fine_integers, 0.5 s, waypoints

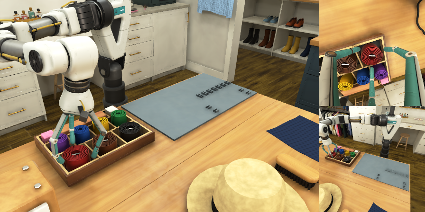R 417 -626 60, -14 -9 -99, -86 -47 17, 85, tips 0 -49 200, 42 25 199, -42 25 199. Base. Camera 937 -999 543, -47 73 -49, 84 54 -1
41700,-62624,6025,25723,-15237,-1183,8516,0,-4917,19985,4208,2453,19939,-4245,2462,19947,0,0,0

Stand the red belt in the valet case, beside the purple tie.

41725,-62632,14591,25720,-15234,-1195,8586,0,-4908,19992,4245,2462,19941,-4282,2472,19949,5,-17,1
